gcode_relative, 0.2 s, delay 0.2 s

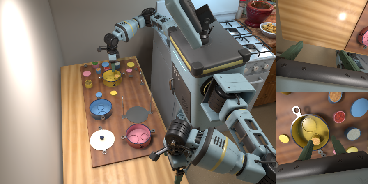R 371 -454 99, 1 1 -100, -12 -99 -1, 54. L 277 421 266, -1 0 -100, 0 -100 0, 110. Base. Camera 514 839 1097, -17 -70 -69, -97 23 0

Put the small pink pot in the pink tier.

T1 G91 G1 X13.3 Y-26.3 Z-8.1 A0.2 B0.2 C-11.2 S54.0
